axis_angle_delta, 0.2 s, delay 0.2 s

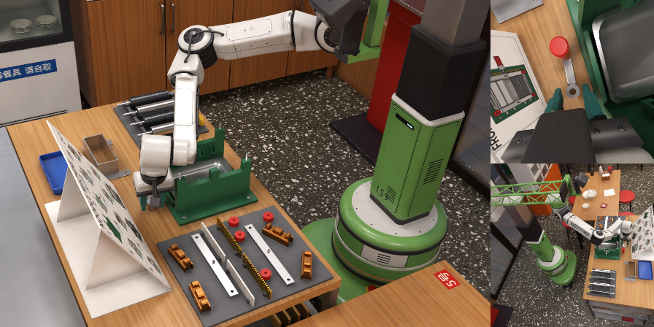R 853 -4 847, -3 -25 -97, -99 14 0, 39. Base. Camera 1268 1172 1953, -40 -68 -61, -88 47 6

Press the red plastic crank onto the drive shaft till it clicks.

position: -0.1 -0.3 -0.9
base: 0.0 0.0 0.0
